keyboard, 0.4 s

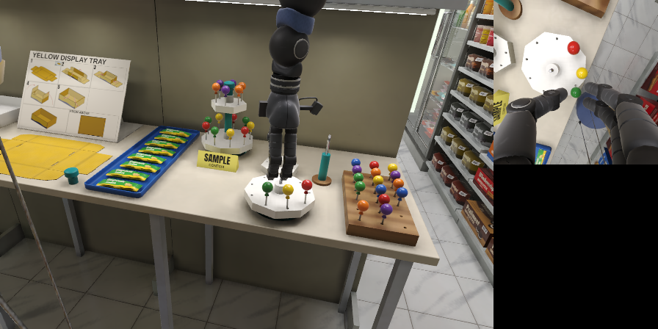R 86 346 658, 0 100 0, 8 0 -100, 28, tips 0 -26 177, 15 25 178, -15 24 178. Base. Camera 464, 2 46 89, 100 -5 0

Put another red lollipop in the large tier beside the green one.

> d85 r2 w1 q23
